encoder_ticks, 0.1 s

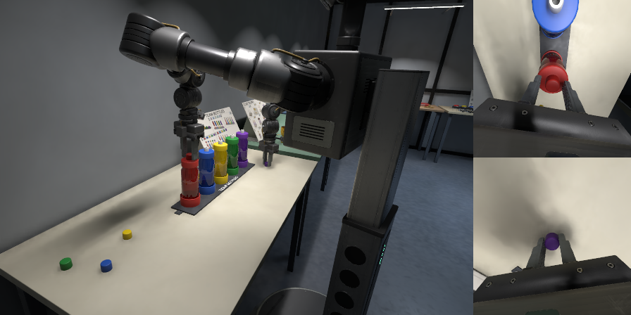R joints 83 38 -121 97 -56 -9 70, 482 -312 16, 0 0 -100, -98 22 0, 26. L joints 108 35 -117 117 -69 6 -98, 468 253 207, -1 0 -100, -100 -5 1, 43. Torso joints 802. Base. Camera -236 848 537, 59 -73 -34, -77 -64 4
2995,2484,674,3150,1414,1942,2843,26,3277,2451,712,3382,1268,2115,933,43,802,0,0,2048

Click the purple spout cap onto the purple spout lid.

3017,2490,681,3173,1392,1948,2859,15,3295,2463,716,3392,1259,2129,930,43,802,0,0,2048
